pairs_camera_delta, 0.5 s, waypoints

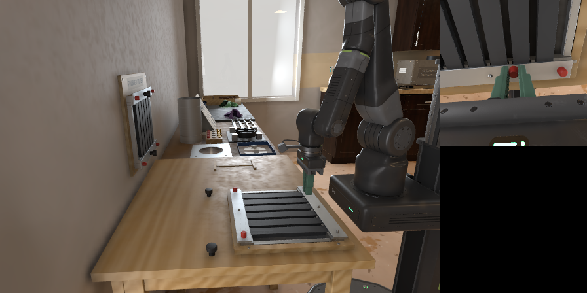R 282 138 895, 3 95 30, -4 -30 95, 14. Base. Camera 464, -3 -96 -29

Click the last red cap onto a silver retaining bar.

position x=+21 y=+41 z=-134 rotation rx=-0.9 ry=+0.3 rz=+0.1 grip=-14 | base forward=+0 left=+0 turn_left=+0.0
